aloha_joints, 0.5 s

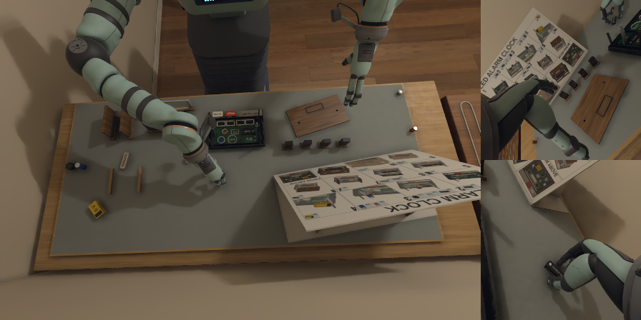R joints 100 44 -79 79 88 -58 49, 676 -46 24, 0 0 -100, 86 51 1, 15, tips 13 20 104, 13 58 105, 5 36 62. L joints 81 113 -55 134 102 -67 67, 468 319 137, 0 0 -100, -100 9 0, 81, tips 13 22 97, 18 -100 98, 4 -101 99. Torso joints 125. Base. Camera 813 46 682, -27 -3 -96, 5 100 -5
[1.415, 1.979, -0.951, 2.343, 1.780, -1.166, 1.166, 1.00, 0.013, 0.022, 0.097, 0.018, -0.100, 0.098, 0.004, -0.101, 0.099, 1.741, 0.774, -1.384, 1.376, 1.533, -1.015, 0.855, 0.18, 0.013, 0.020, 0.104, 0.013, 0.058, 0.105, 0.005, 0.036, 0.062, 0.125, 0.000, 0.000, 0.000]

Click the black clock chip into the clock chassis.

[1.415, 1.979, -0.951, 2.343, 1.780, -1.165, 1.166, 0.99, 0.013, 0.022, 0.097, 0.018, -0.101, 0.097, 0.004, -0.101, 0.099, 1.740, 0.774, -1.384, 1.376, 1.531, -1.013, 0.856, 0.06, 0.013, 0.026, 0.104, 0.013, 0.050, 0.106, 0.005, 0.036, 0.062, 0.125, 0.000, 0.000, 0.000]
